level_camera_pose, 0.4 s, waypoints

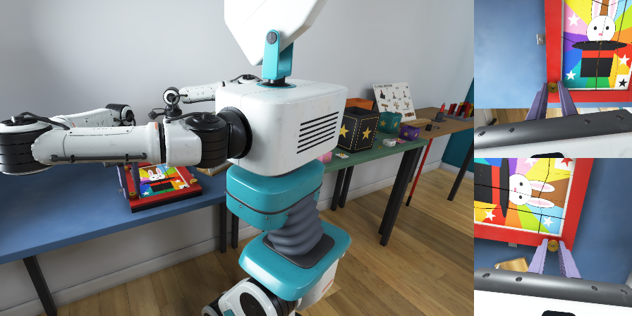R -246 457 994, 0 100 0, -49 0 87, 24. L -328 457 707, 0 100 0, 80 0 59, 23. Base. Camera 1323, 1 42 91, 100 -3 0
R438614498500600500451500587024 L418614427500600500580500559023 B500500500

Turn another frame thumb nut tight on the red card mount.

R439614498500600500527500596012 L418615427500600500597500475013
